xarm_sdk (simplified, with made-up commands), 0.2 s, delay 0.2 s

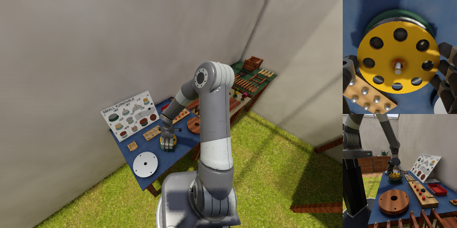R 473 137 877, 0 0 -100, -98 18 0, 127, tips 0 -78 176, 30 66 178, 0 73 178, -30 65 178. Base. Camera 18 150 1703, 66 -6 -75, -9 -100 0
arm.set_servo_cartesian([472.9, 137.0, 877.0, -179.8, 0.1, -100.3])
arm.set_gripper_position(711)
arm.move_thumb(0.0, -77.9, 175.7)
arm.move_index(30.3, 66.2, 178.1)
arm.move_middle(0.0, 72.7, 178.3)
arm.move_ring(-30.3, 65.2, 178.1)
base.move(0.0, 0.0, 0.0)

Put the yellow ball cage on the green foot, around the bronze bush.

arm.set_servo_cartesian([472.6, 137.2, 866.6, -179.8, 0.1, -100.4])
arm.set_gripper_position(630)
arm.move_thumb(0.0, -64.9, 177.7)
arm.move_index(30.3, 58.1, 178.9)
arm.move_middle(0.0, 67.8, 179.2)
arm.move_ring(-30.3, 55.5, 178.1)
